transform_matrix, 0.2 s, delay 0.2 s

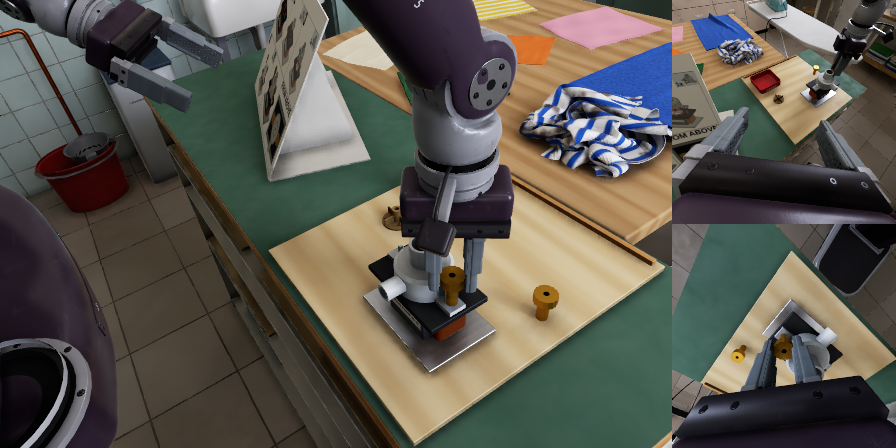R 444 -272 1005, -1 0 -100, -65 76 0, 26. L 389 102 1147, 54 -63 -56, -80 -60 -8, 94. Base. Camera 166 -499 1393, 42 64 -65, 76 -63 -14
right matrix: -0.756 -0.655 -0.008 0.444 -0.655 0.756 0.000 -0.272 0.006 0.005 -1.000 1.005; gripper: 0.026
left matrix: 0.280 -0.796 0.536 0.389 -0.489 -0.599 -0.634 0.102 0.826 -0.085 -0.557 1.147; gripper: 0.094
base: 0.000 0.000 0.000

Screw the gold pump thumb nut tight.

right matrix: -0.980 0.200 -0.008 0.445 0.200 0.980 0.007 -0.272 0.009 0.005 -1.000 1.005; gripper: 0.000
left matrix: 0.279 -0.796 0.537 0.389 -0.489 -0.599 -0.634 0.102 0.826 -0.085 -0.557 1.147
